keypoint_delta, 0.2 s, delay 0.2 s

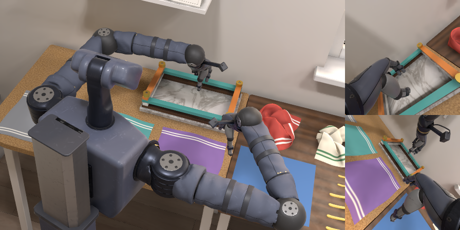R 277 1211 1174, 0 100 0, -16 0 99, 96, tips 15 -12 123, 21 106 124, 4 106 125, -13 107 122, -28 104 102. L 209 1220 1469, 0 100 0, -37 0 -93, 45, tips 15 -17 124, 24 -77 126, 6 -77 125, -10 -40 66, -21 -39 60. Base. Camera 2144, 5 69 72, 100 -8 0

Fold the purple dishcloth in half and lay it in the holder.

R503502502499499499499499499 L503502502498499495502499503t500500500i500500500m501500500r500500499l500500500 B482500512
